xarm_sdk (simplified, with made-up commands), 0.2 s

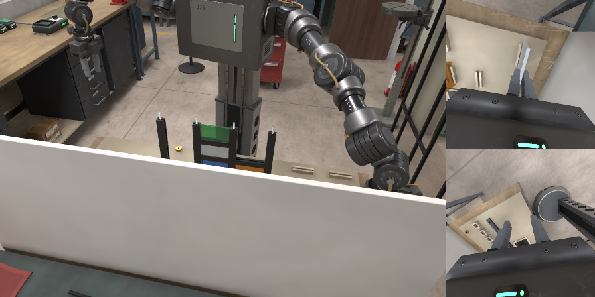R 410 -380 1186, 1 0 -100, -100 1 -1, 41. L 564 664 1028, 0 0 -100, 97 25 0, 6. Base. Camera 1230 564 1722, -71 -34 -62, -44 90 1
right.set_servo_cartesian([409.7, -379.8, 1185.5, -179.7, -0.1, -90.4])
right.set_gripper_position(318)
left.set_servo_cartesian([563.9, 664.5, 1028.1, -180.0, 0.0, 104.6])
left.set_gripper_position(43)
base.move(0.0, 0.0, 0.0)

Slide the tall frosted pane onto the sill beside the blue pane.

right.set_servo_cartesian([409.5, -380.2, 1185.4, -179.6, 0.0, -90.4])
left.set_servo_cartesian([563.2, 663.2, 1077.5, -179.9, 0.0, 104.6])
left.set_gripper_position(1)
